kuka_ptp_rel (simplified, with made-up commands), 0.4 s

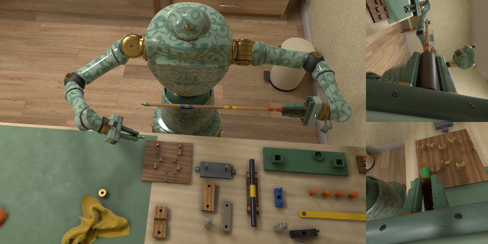R joints 67 59 -36 107 -89 91 -79, 513 -196 122, 0 82 -57, 100 1 1, 16. L joints -13 83 43 91 -45 115 130, 420 396 258, 1 -100 -2, -39 -2 92, 25. Torso joints 162. Base. Camera 1042 38 1295, -46 -3 -89, -7 100 0

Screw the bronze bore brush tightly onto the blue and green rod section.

R: PTP_REL {A1 1.57, A2 9.25, A3 8.01, A4 7.74, A5 8.34, A6 3.69, A7 4.72}
R: GRIP(0.0)
L: GRIP(0.0)
